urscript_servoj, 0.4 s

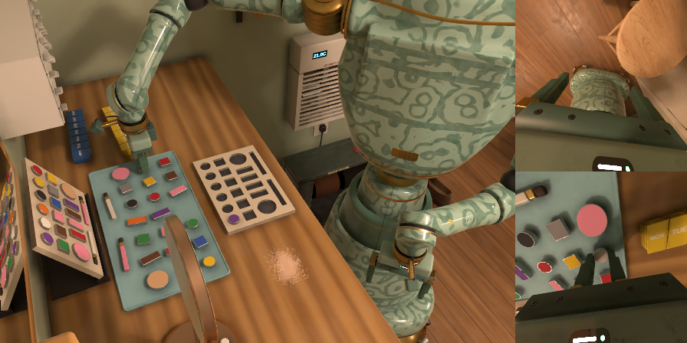R joints 65 92 -90 87 111 -68 58, 325 -607 826, -1 0 -100, -71 -71 0, 25. L joints 17 7 -45 95 52 -118 85, 346 59 686, 0 0 -100, 0 -100 0, 110. Torso joints 320. Base. Camera 1029 -32 1651, -67 -25 -70, -36 93 1
servoj([1.1419, 1.5970, -1.5750, 1.5161, 1.9457, -1.1852, 1.0124]) # right
rq_move(197) # right
servoj([0.2972, 0.1307, -0.7878, 1.6504, 0.9019, -2.0595, 1.4906]) # left
rq_move(0) # left
set_torso([0.320])
set_base([0.000, 0.000, 0.0000])

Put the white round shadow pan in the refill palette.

servoj([1.1602, 1.6301, -1.5208, 1.6668, 1.9072, -1.2715, 1.1783]) # right
rq_move(204) # right
set_base([0.000, 0.000, 0.0006])
